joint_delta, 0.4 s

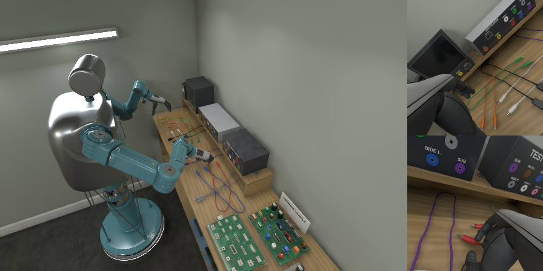R joints 68 42 -88 105 23 -73 117, 544 -177 844, 18 27 -94, 83 -56 -1, 11, tips 17 28 107, 17 66 108, 6 43 74. L joints 28 29 -11 141 27 -115 32, 415 240 986, 0 0 -100, -100 0 0, 96, tips 15 12 123, 21 -106 124, 4 -106 125. Torso joints 307. Base. Camera 219 -1002 1743, 29 73 -62, 92 -40 -4

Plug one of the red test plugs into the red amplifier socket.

R525460495482543417462499t500500500i500500500m500500500 L499500501500500501500500 B500500500
